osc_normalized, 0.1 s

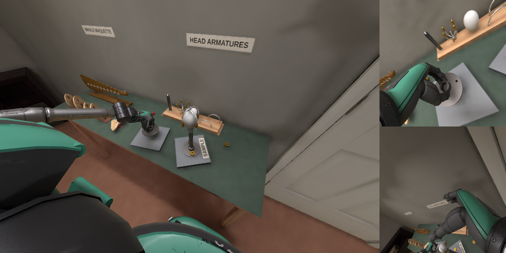R 487 -142 646, 2 98 -20, 100 -3 -3, 96, tips 15 -12 123, 21 106 124, 4 106 125, -13 107 122, -28 104 102. L 425 467 88, 0 1 -100, -97 -22 0, 24, tips 15 -26 124, 24 -66 126, 6 -65 125, -10 -43 56, -22 -42 51. Base. Head 27 43. Camera 104 38 597, 60 33 -73, 45 -89 -3

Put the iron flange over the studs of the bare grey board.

[0.000, 0.000, 0.000, 0.000, 0.000, 0.000, -1.00, 0.000, 0.000, 0.000, 0.000, 0.000, 0.000, 0.000, 0.000, 0.000, 0.000, 0.000, 0.000, 0.000, 0.000, 0.000, -0.009, 0.004, -0.043, 0.000, 0.000, 0.000, 0.81, 0.000, 0.000, 0.000, 0.000, 0.000, 0.000, 0.000, 0.000, 0.000, 0.000, 0.000, 0.000, 0.000, 0.000, 0.000, 0.000, 0.000, 0.000, 0.000, 0.000]
